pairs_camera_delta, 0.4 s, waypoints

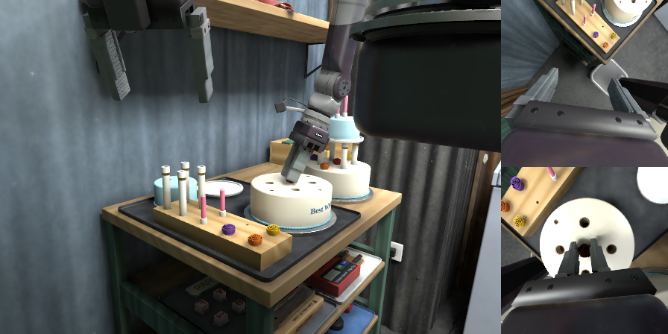R 93 17 797, -41 90 13, -23 -24 94, 24. L -104 -93 400, 4 77 63, 99 5 -13, 94. Base. Camera 323, 2 -97 -25

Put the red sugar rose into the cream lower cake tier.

R: position x=+1 y=+2 z=+1 rotation rx=+0.1 ry=+0.1 rz=+0.0 grip=+20 | L: position x=+0 y=+0 z=+0 | base forward=+0 left=+0 turn_left=+0.0
